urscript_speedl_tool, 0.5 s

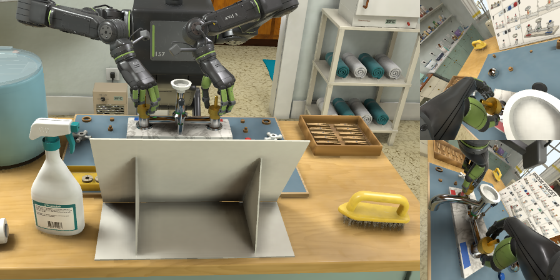R -146 646 1274, 0 100 -1, 76 -1 -65, 39, tips 15 19 124, 24 74 125, 6 74 125, -10 41 63, -22 40 57. L 56 645 1292, 0 100 -1, -76 0 65, 39, tips 15 -19 124, 24 -74 125, 6 -74 125, -10 -41 61, -22 -39 56. Base. Camera 744, 3 50 86, 100 -7 0

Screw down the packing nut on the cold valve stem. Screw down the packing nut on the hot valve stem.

speedl(in_tool([0.001, 0.001, -0.001, 0.00, 0.00, -0.01]), a=5) # right
rq_move(149) # right
set_thumb([0.000, 0.000, 0.000]) # right
set_index([0.000, 0.000, 0.000]) # right
set_middle([0.000, 0.000, 0.000]) # right
set_ring([0.000, 0.000, 0.005]) # right
set_little([0.003, -0.003, 0.004]) # right
speedl(in_tool([-0.001, 0.000, 0.000, 0.00, -0.01, 0.00]), a=5) # left
rq_move(151) # left
set_thumb([0.000, 0.000, 0.000]) # left
set_index([0.000, 0.000, 0.000]) # left
set_middle([0.000, 0.000, 0.000]) # left
set_ring([0.000, 0.000, 0.006]) # left
set_little([-0.001, 0.000, 0.006]) # left
set_base([0.000, 0.000, 0.000])
